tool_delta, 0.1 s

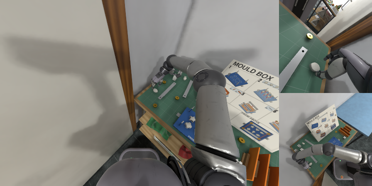R 119 520 426, 0 100 0, -86 0 -50, 26, tips 12 12 105, 13 66 105, 5 37 63, -8 34 56. Base. Head 0 54. Camera 1349, 0 81 58, 100 0 0

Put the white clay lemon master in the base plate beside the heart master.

R500500505500500500499t500500500i500500500m500500500r500500501 B500500500
